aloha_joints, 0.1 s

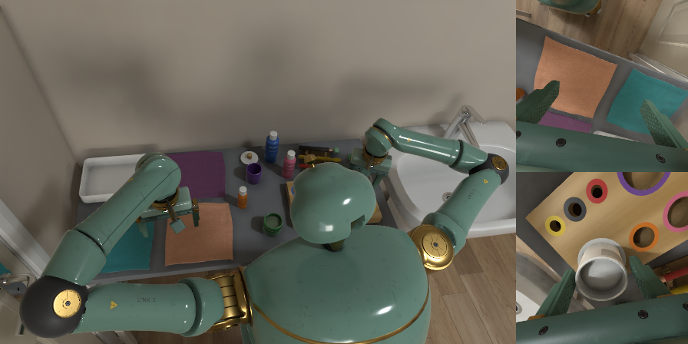R joints 122 65 -91 128 -118 116 -125, 447 -271 71, 0 0 -100, 52 86 0, 72. L joints 31 128 13 134 163 -97 70, 360 313 181, 0 0 -100, 0 100 0, 110. Torso joints 140. Base. Camera -128 279 996, 58 -21 -79, -27 -96 6
[0.537, 2.229, 0.222, 2.335, 2.853, -1.700, 1.230, 1.00, 2.129, 1.143, -1.589, 2.238, -2.066, 2.031, -2.176, 0.65, 0.140, 0.000, 0.000, 0.000]

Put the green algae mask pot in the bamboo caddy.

[0.537, 2.229, 0.222, 2.335, 2.853, -1.700, 1.230, 1.00, 2.167, 1.136, -1.576, 2.224, -2.049, 2.073, -2.201, 0.65, 0.140, 0.000, 0.000, 0.000]
